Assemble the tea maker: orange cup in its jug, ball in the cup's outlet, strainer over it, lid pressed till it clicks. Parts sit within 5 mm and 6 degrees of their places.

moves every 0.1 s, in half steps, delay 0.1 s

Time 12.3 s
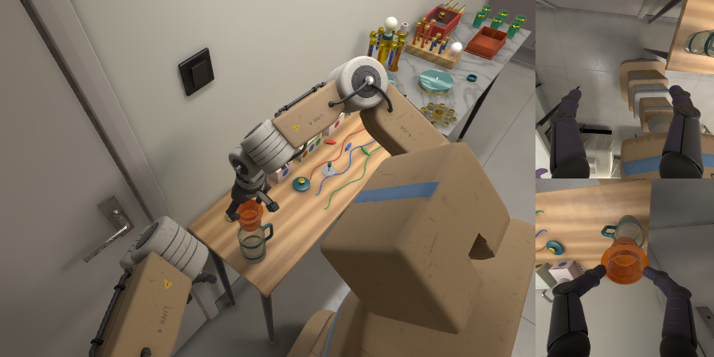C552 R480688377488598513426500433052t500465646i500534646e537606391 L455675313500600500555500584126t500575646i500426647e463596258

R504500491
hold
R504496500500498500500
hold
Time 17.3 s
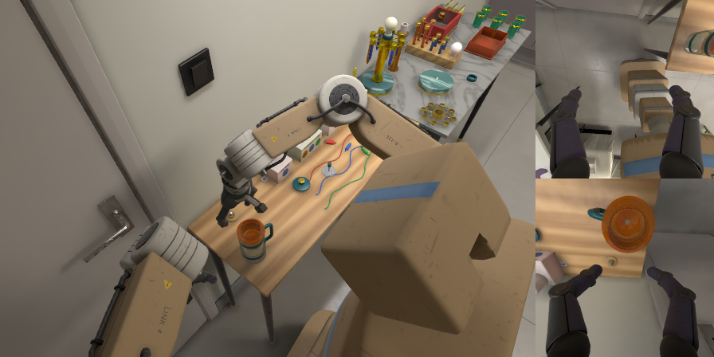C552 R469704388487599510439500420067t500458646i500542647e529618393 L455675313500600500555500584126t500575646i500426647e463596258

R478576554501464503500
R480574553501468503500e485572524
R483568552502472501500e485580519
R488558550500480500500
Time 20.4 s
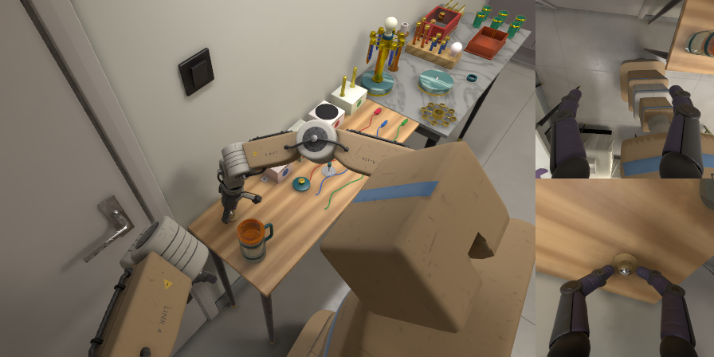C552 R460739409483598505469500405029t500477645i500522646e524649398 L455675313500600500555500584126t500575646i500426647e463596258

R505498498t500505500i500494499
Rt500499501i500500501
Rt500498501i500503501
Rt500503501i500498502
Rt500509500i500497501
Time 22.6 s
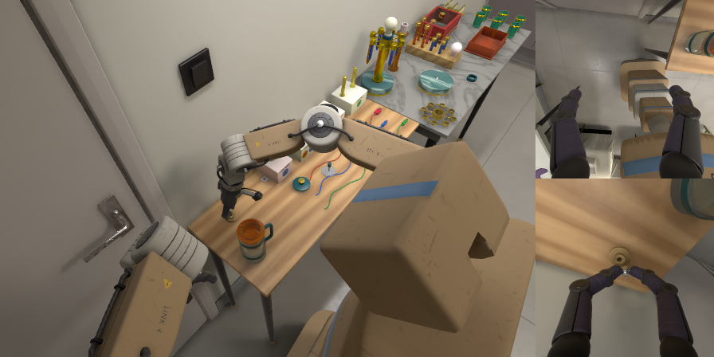C552 R462725403483598505469500405011t500487646i500515646e527639401 L455675313500600500555500584126t500575646i500426647e463596258

R522402446
R526404444
R530408439e512436483
R536418435e517432481
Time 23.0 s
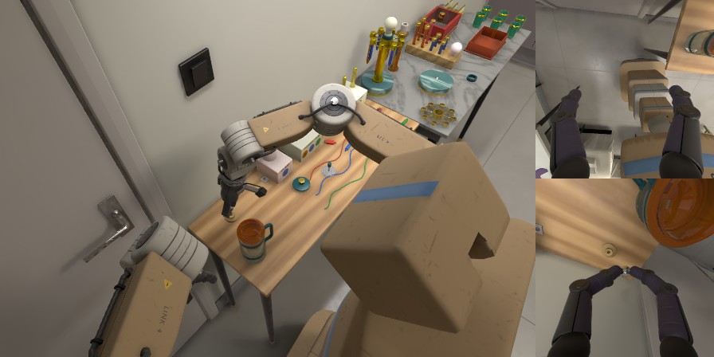C552 R467705392483598506469500405011t500487646i500515646e530625401 L455675313500600500555500584126t500575646i500426647e463596258

R545444435e518448489
R551470435e518462495
R550492448e513476500
R544504461e509488504
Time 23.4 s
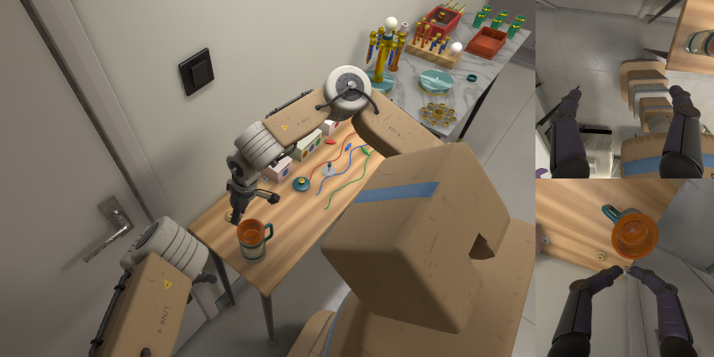C552 R476698379483598506469500405011t500487646i500515646e535615400 L455675313500600500555500584126t500575646i500426647e463596258

R531508475
R520506485
R511502494
hold
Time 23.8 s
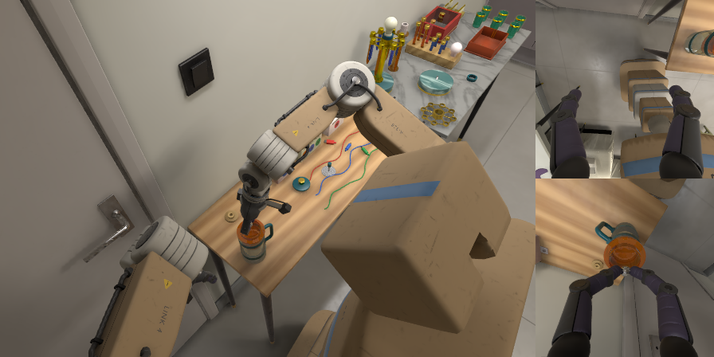C552 R481700376483598505469500405011t500487646i500515646e535615401 L455675313500600500555500584126t500575646i500426647e463596258

hold
hold
hold
hold
R502498501
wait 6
R502504501
R502510501
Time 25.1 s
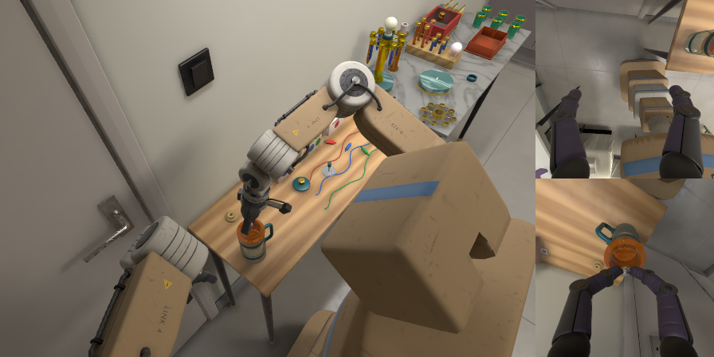C552 R481700376484599505469500405011t500487646i500515646e535615401 L455675313500600500555500584126t500575646i500426647e463596258

R502516501
R503518499
R503516499
R503508499
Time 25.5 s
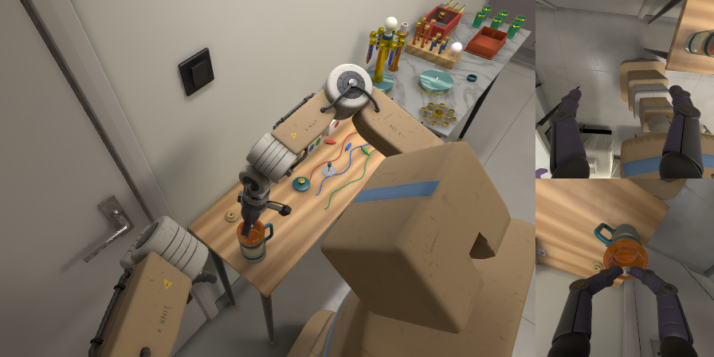C552 R481704376484599505469500405011t500487646i500515646e534618401 L455675313500600500555500584126t500575646i500426647e463596258

R503502499
hold
hold
Rt500508497i500488495
Rt500503499i500496499
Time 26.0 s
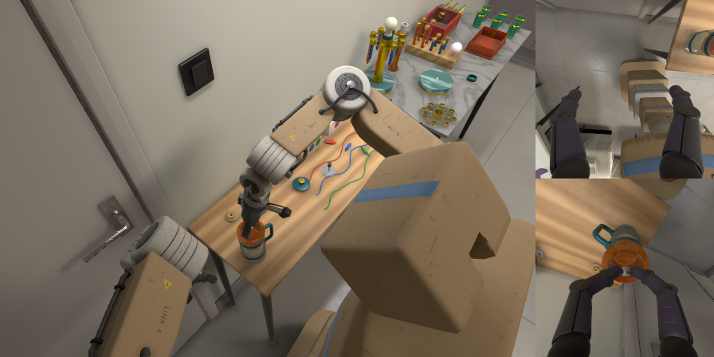C552 R481705376484599505469500405011t500487646i500515646e534618402 L455675313500600500555500584126t500575646i500426647e463596258

Rt500499500i500501500
Rt500497500i500503500
hold
hold
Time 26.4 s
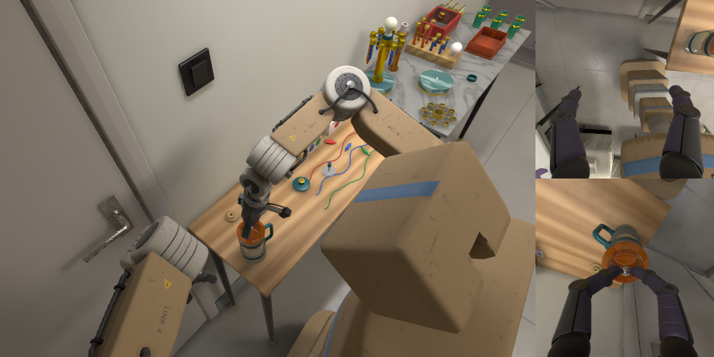C552 R481705376484599505469500405016t500485646i500517647e534618402 L455675313500600500555500584126t500575646i500426647e463596258

Rt500498500
Rt500498500
R503496499t500498500
R503486499
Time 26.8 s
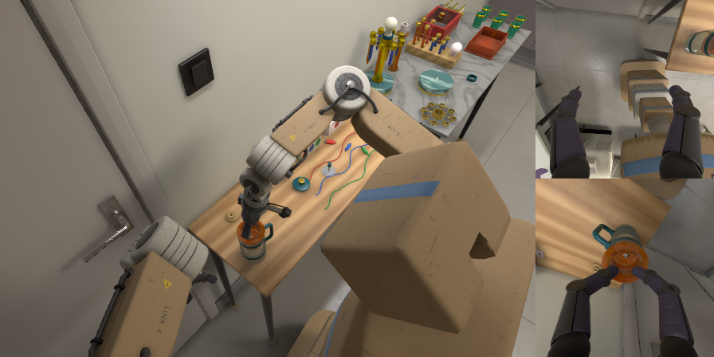C552 R481705376484599505469500405019t500482646i500518647e534618402 L455675313500600500555500584126t500575646i500426647e463596258

R505474502
R518458519
R533454539
R551464561499500497500
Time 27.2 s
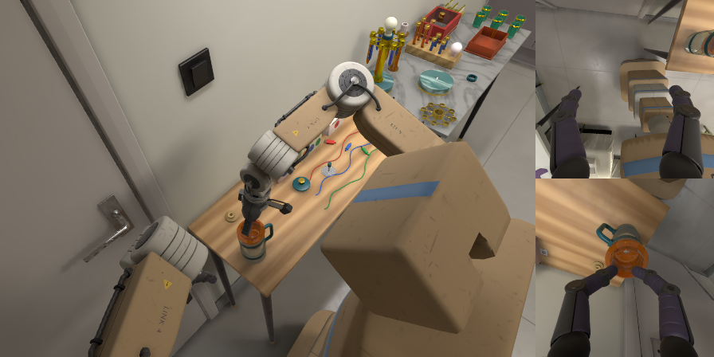C552 R483699379484598505469500405020t500482646i500518647e539614405 L455675313500600500555500584126t500575646i500426647e463596258

R562482576498500495500e563490555
R569496584e568498557
R569504584500500496500e567508557
R568510582499500493500e563512550
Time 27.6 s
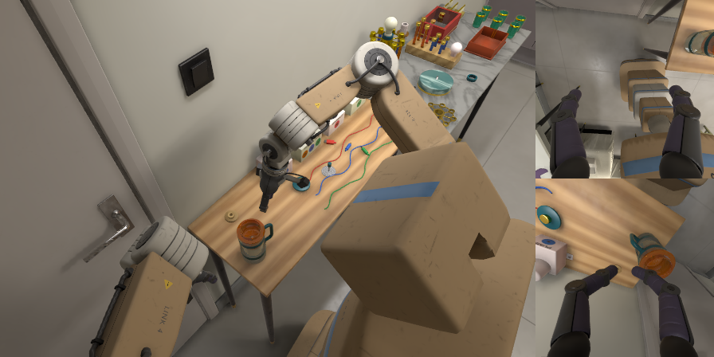C552 R496696395486599504469499405020t500482646i500518647e554613418 L455675313500600500555500584126t500575646i500426647e463596258

R568516583499500493500
R567520581499500493500
R568522582500500491500
R567524579500500491500
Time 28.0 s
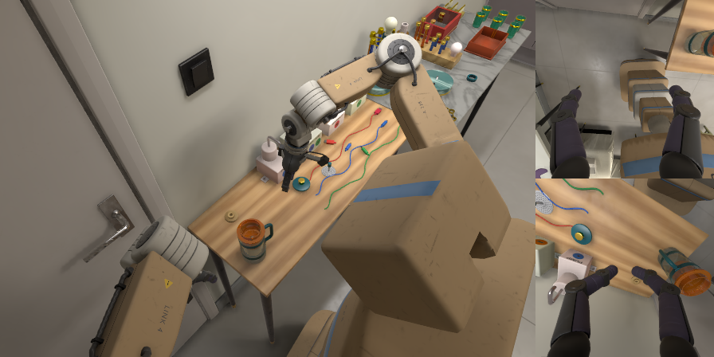C552 R510700413490600502469499405020t500482646i500518647e568618427 L455675313500600500555500584126t500575646i500426647e463596258

R566528578499500493500
R562532576499500493500e548520520
R562534576501500494500
R561536574501500494500
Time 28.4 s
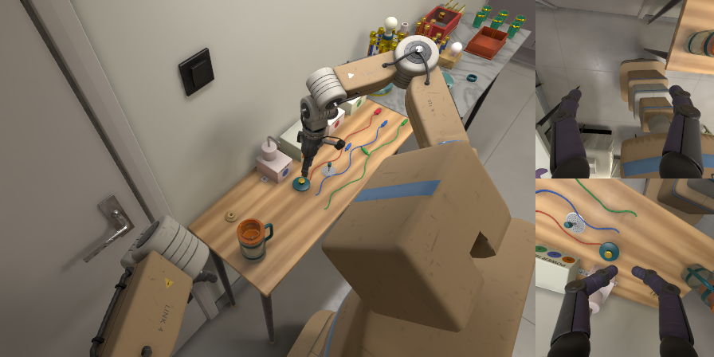C552 R524707430496600500470499405020t500482646i500518647e580623432 L455675313500600500555500584126t500575646i500426647e463596258

R563540575
R555540567500500496500
R549538557
R538532546502500496500
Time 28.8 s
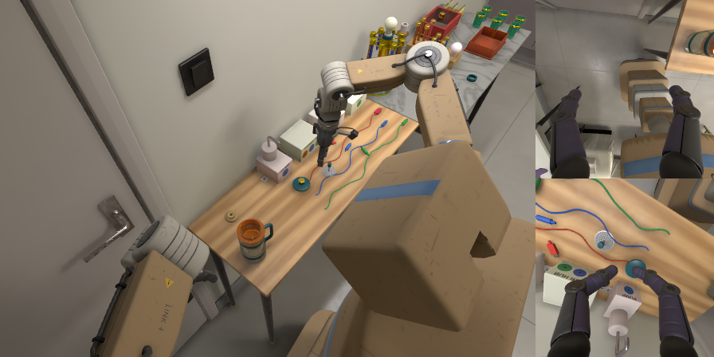C552 R536716446499600499470499405020t500482646i500518647e587630435 L455675313500600500555500584126t500575646i500426647e463596258

R531526534
R521518521
R513510510
R505502504
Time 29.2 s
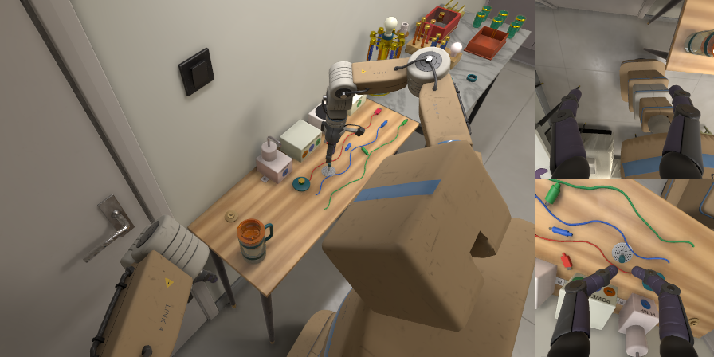C552 R542722453500600500470500405020t500482646i500518647e589633436 L455675313500600500555500584126t500575646i500426647e463596258

hold
hold
hold
hold
hold
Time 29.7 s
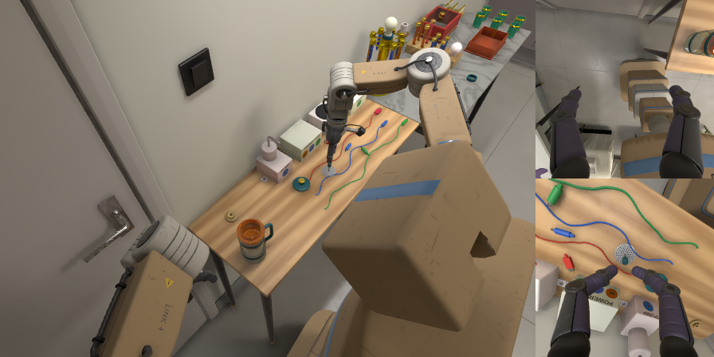C552 R542722453500600500470500405020t500482646i500518647e589633436 L455675313500600500555500584126t500575646i500426647e463596258

R498494495
hold
hold
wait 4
R502508496t500497500i500503500
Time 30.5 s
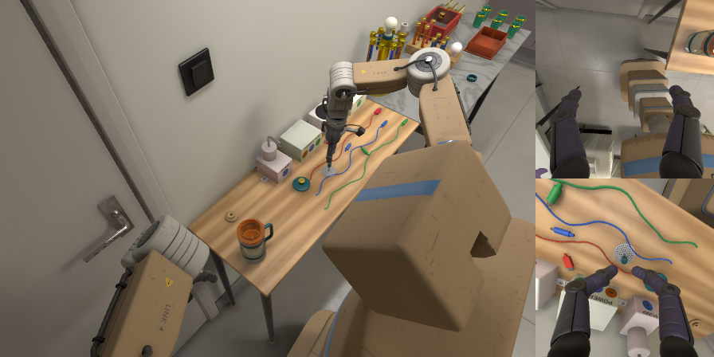C552 R542722453500600500470500405020t500482646i500518647e589632436 L455675313500600500555500584126t500575646i500426647e463596258

R501522498
R501534498
R501540498
R502532496e489526504
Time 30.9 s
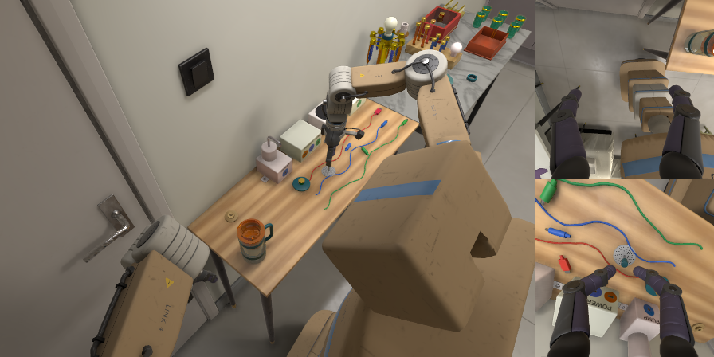C552 R542728453500600500470500405025t500479646i500521647e588636436 L455675313500600500555500584126t500575646i500426647e463596258

R502518496e498522504
R502508496
hold
hold
